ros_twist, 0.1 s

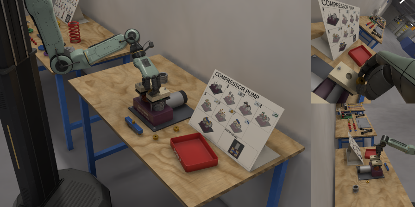R 516 148 192, -1 -1 -100, 80 -61 0, 19, tips 20 36 148, 31 75 150, 8 73 149, -13 48 77. Base. Camera 1029 -1315 1103, -27 80 -54, 95 31 -1

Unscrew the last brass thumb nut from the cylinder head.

twist: {linear: {x: 0.000, y: 0.000, z: 0.000}, angular: {x: 0.03, y: 0.00, z: 1.29}}
gripper: {position: 0.003}
thumb: {thumb_x: 0.000, thumb_y: 0.000, thumb_z: 0.000}
index: {index_x: 0.000, index_y: 0.000, index_z: 0.000}
middle: {middle_x: 0.000, middle_y: 0.000, middle_z: 0.000}
ring: {ring_x: 0.000, ring_y: 0.000, ring_z: -0.018}
cmd_vel: {linear: {x: 0.000, y: 0.000}, angular: {z: 0.00}}
